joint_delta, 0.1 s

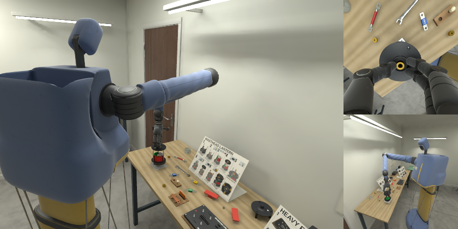R joints 102 33 -125 118 -61 -5 -15, 634 -160 1046, 2 0 -100, -99 -11 -1, 22, tips 0 -22 176, 15 23 178, -15 22 178. Torso joints 936. Base. Camera -682 -696 1780, 90 30 -32, 32 -95 3

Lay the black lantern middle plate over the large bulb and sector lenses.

R493499498496503493497486t500516494i500487496m500488496 B500500500
